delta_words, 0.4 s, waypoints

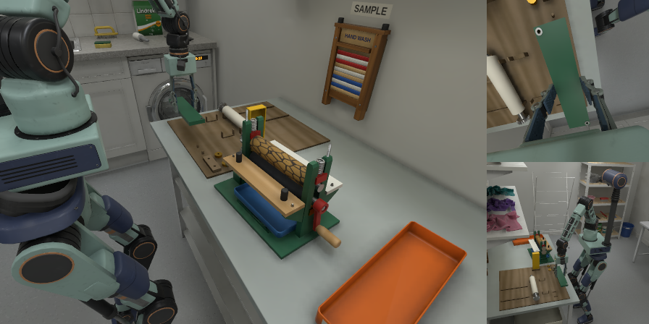R -215 391 956, -1 100 0, -87 0 -49, 57. Base. Camera 519, 1 56 83, 100 -1 0

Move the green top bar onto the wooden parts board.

R left 10 down 54 away 13 tipaway 0 close 9 B500500500
